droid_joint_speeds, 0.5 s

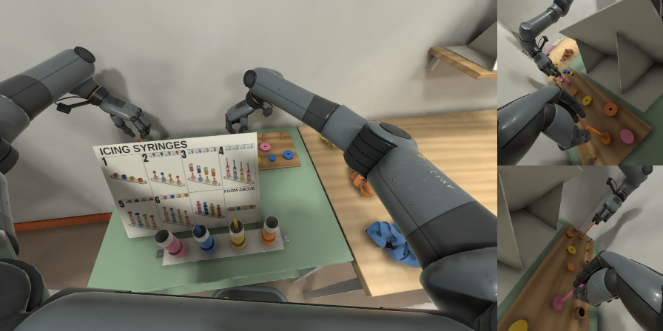R joints 74 20 -60 56 98 -65 -48, 650 72 125, 0 0 -100, 0 100 0, 0, tips 17 40 124, 24 57 125, 6 55 125, -13 41 61. L joints 67 68 -67 51 130 -88 -95, 600 428 152, 0 0 -100, 0 100 0, 22, tips 17 -28 124, 25 -66 125, 6 -66 124, -13 -41 67. Torso joints 656. Base. Camera 126 4 604, 61 3 -79, 5 -100 0

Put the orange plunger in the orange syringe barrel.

[0.24, 0.18, 0.08, 0.23, 0.11, -0.20, 0.25, 1.00, 0.000, 0.000, 0.000, 0.000, 0.000, 0.000, 0.000, 0.000, 0.000, 0.000, 0.000, 0.000, -0.01, -0.01, 0.00, -0.01, 0.00, 0.00, -0.01, 0.76, 0.000, 0.000, 0.000, 0.000, 0.000, 0.000, 0.000, 0.000, 0.000, 0.000, 0.000, 0.000, 0.005, 0.000, 0.000, 0.000]
